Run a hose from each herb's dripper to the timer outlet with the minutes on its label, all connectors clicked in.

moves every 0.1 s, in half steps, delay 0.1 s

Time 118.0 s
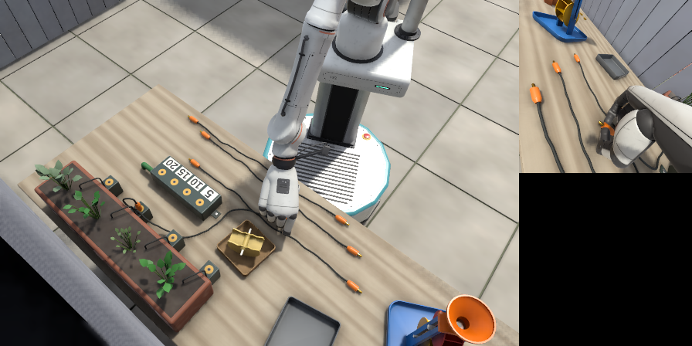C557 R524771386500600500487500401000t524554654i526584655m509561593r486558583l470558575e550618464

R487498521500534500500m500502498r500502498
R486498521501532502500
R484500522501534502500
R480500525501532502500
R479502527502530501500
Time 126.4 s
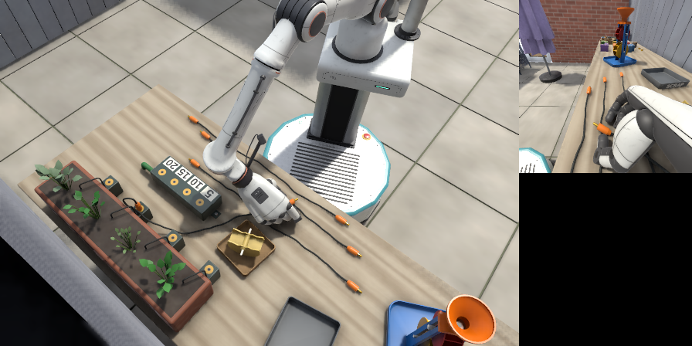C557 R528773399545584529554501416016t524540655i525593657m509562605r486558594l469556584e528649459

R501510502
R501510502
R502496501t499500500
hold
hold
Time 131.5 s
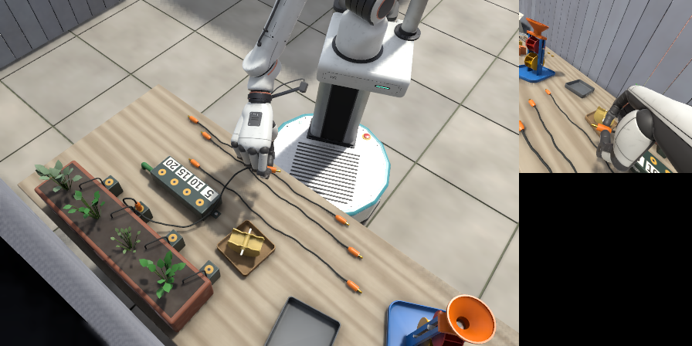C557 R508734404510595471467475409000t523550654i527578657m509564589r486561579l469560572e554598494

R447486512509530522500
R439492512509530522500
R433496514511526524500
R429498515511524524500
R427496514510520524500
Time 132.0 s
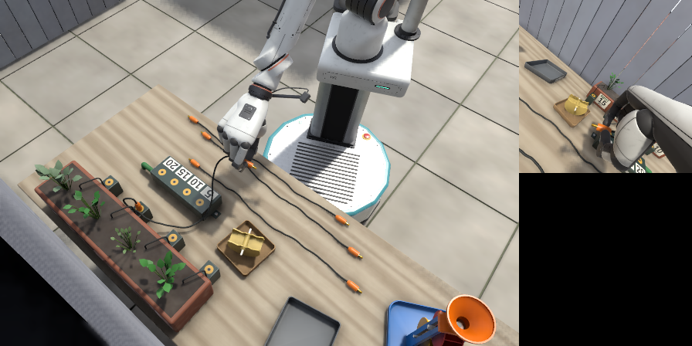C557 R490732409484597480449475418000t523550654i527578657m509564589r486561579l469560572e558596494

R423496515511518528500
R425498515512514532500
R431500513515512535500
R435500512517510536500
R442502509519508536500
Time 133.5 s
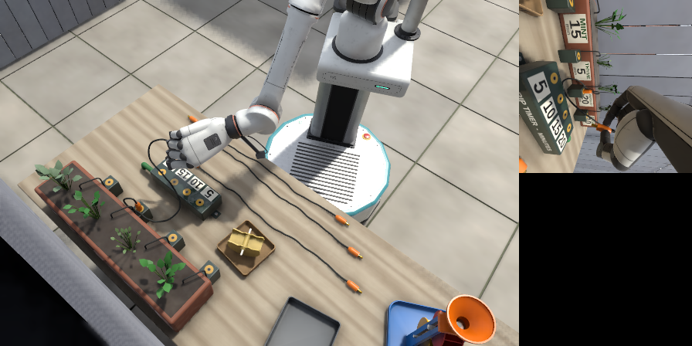C557 R441734420426553540444483419000t523550654i527578657m509564589r486561579l469560572e545615471

R441536506526516517500
R440558508521514513500
R450560509513508509500
R472544504
R486526502
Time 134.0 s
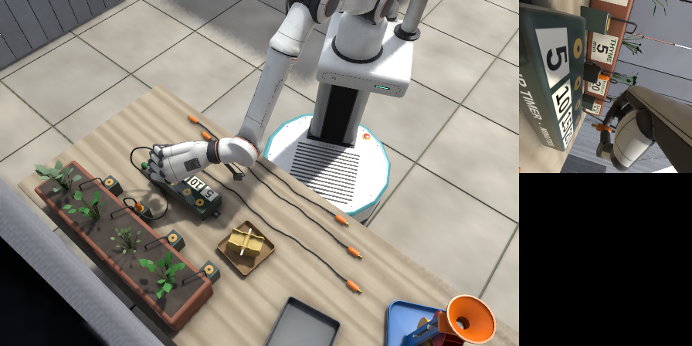C557 R427746423428537559435492425000t523550654i527578657m509564589r486561579l469560572e535636460

R494514500
R496508499
Rt505526486
hold
hold
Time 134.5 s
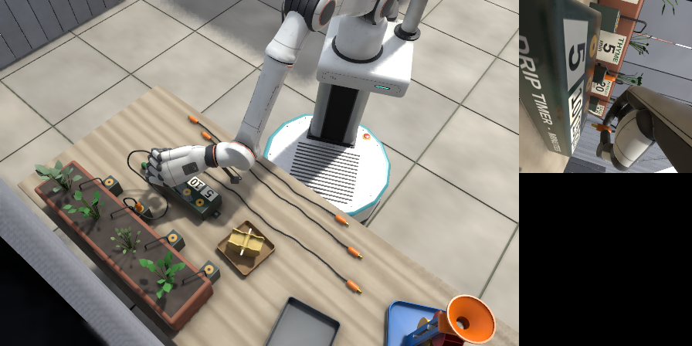C557 R425749423427536558436491424000t522550654i527578657m509564589r486561579l469560572e533641459

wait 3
R504496501
hold
R502498499
hold
hold
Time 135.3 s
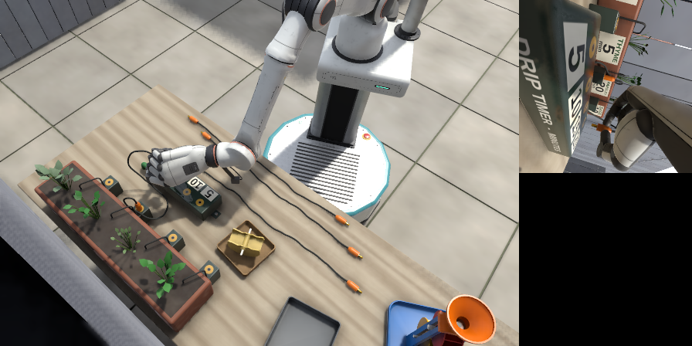C557 R425749423427536558436491424000t522550654i527578657m509564589r486561579l469560572e533641459

hold
R504508499
R505518496
R504516499
R502504499
hold
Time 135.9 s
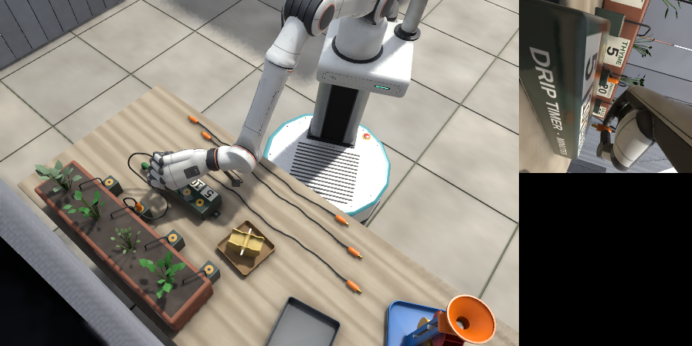C557 R426752422427536558436491424000t522550654i527578657m509564589r486561579l469560572e533643458

hold
hold
R505502503502500508500
R509504501507502515500
R509504501506500513500
R504500501504500507500
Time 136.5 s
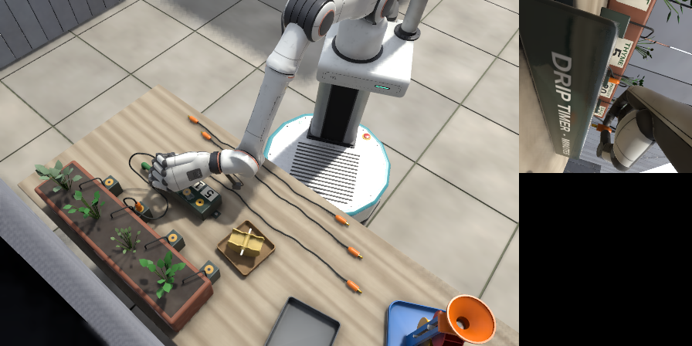C557 R427753422424529559436489424000t522550654i527578657m509564589r486561579l469560572e533647456

hold
hold
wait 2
R502500501
hold
R502502501
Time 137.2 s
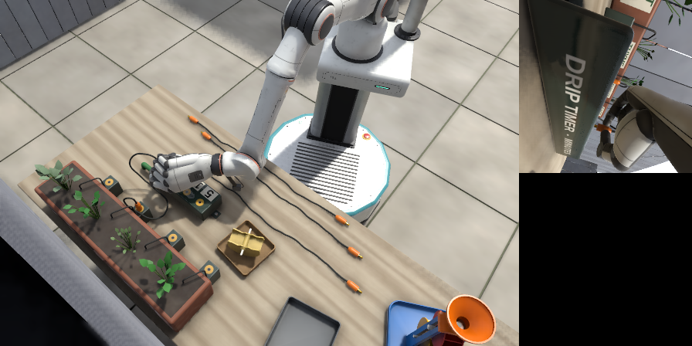C557 R427753422424528559436489424000t522550654i527578657m509564589r486561579l469560572e533648456

R502502501
R502502501
R502504501
R502506501
R502508501
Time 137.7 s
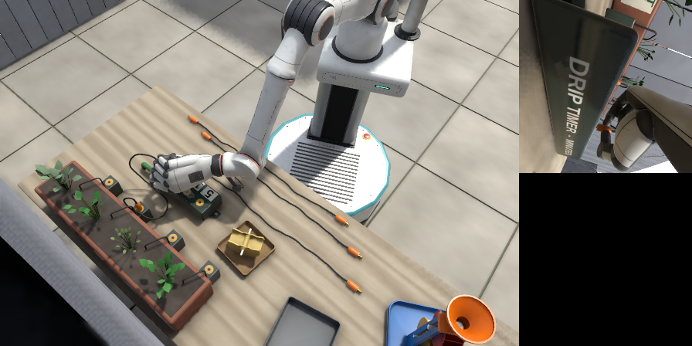C557 R427754422424528559436489424000t522550654i527578657m509564589r486561579l469560572e533649455

R502508501
R503510503
R501498502
R503496503
hold
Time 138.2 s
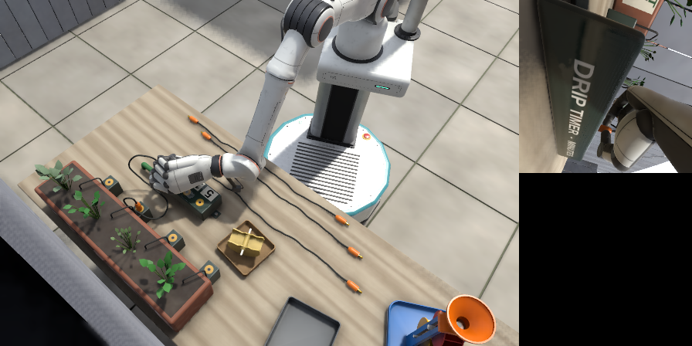C557 R427754422424528559436489424000t521550654i527578657m509564589r486561579l469560572e532649455

R502500501
hold
hold
R504506505
R504512505
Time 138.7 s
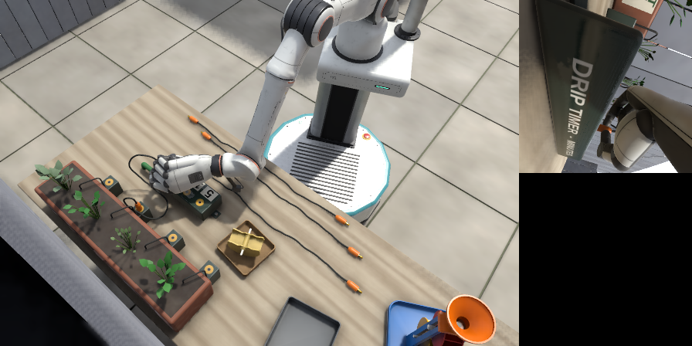C557 R427754422424528559436489424000t521550654i526578657m509564589r486561579l469560572e532649455

R504516507
R504520507
R505522509
R505522509
R505528511
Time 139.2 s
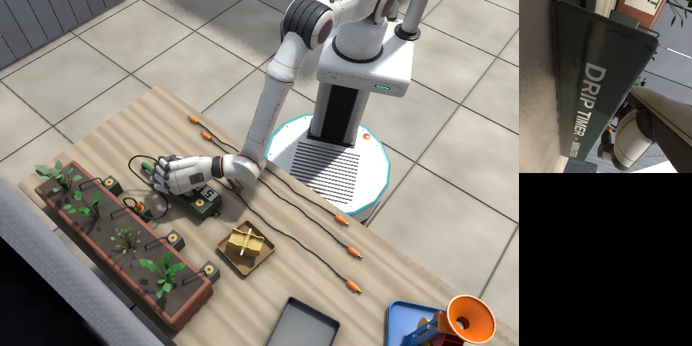C557 R427756422424527559437488424000t520550654i526579657m509564589r486561579l469560572e532651455

R505530511
R505528511
hold
hold
R504528513501500496500
R505530515499500496500
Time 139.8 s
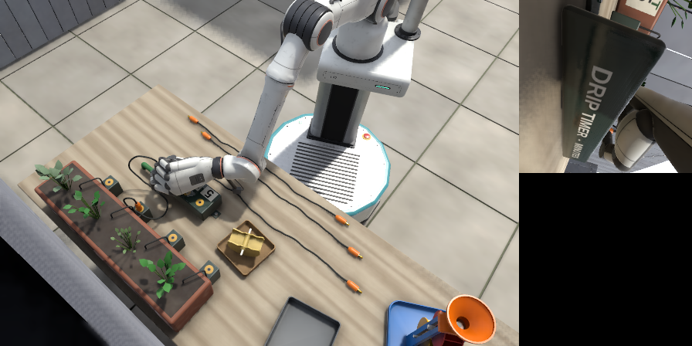C557 R427757422424528558437488423000t518551653i526579657m509564589r486561579l469560572e532651455

R507532517498502494500
R507532517500502494500
R507534517
R507536517
R505530515501500498500
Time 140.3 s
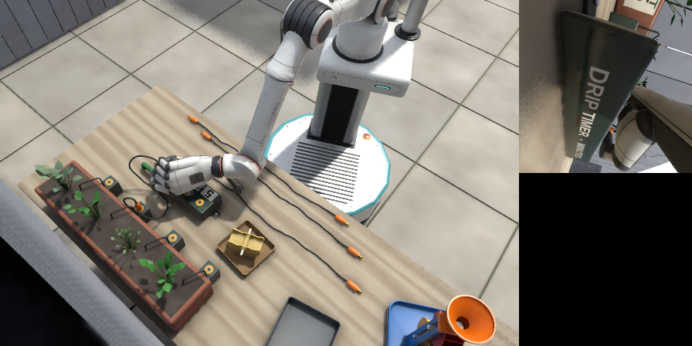C557 R427758422424531558437488424000t518551653i526579657m509564589r486561579l469560572e532651455

hold
hold
R504520511
R502512508
R502504506
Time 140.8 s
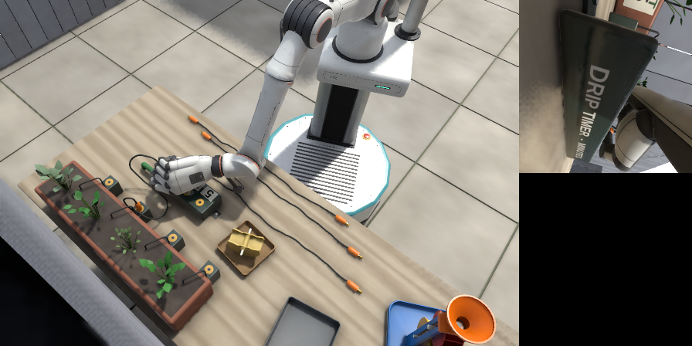C557 R427758422425532557437487424000t518551653i526579657m509564589r486561579l469560572e532650456

R501498504
R501498502
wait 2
R503498503t504513494i502486493
R505500503t499500500i500499500
Rt500499500i500501500
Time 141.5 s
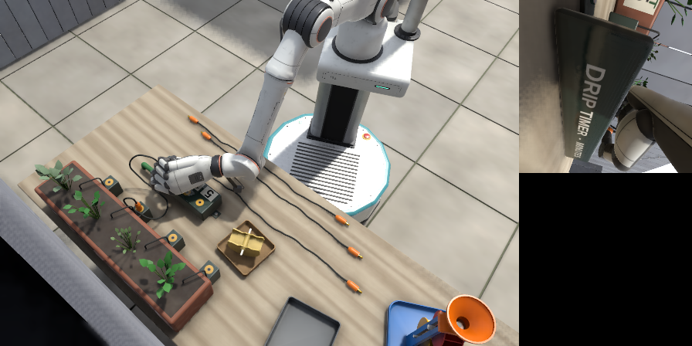C557 R427758422425532558436489424000t519551654i526579657m509564589r486561579l469560572e532650456

Rt501498500
R501498504t501498500i500501499
Rt500497500i500501499
Rt502492500i499510499m500498506r500498505l501498504
R502498501498500501500t503490501i498515499m500499508l500498504
